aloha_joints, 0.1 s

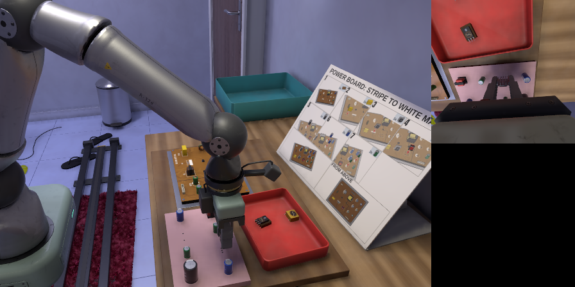R joints 23 23 -1 102 1 55 -25, 496 -201 67, 0 0 -100, 0 -100 0, 23. Torso joints 341. Base. Camera 381 -693 561, 17 85 -49, 98 -21 -1
[0.408, 0.398, -0.013, 1.789, 0.010, 0.952, -0.429, 0.21, 0.341, 0.000, 0.000, 0.000]

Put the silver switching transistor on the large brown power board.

[0.390, 0.347, -0.011, 1.764, 0.008, 1.027, -0.408, 0.19, 0.341, 0.000, 0.000, 0.000]
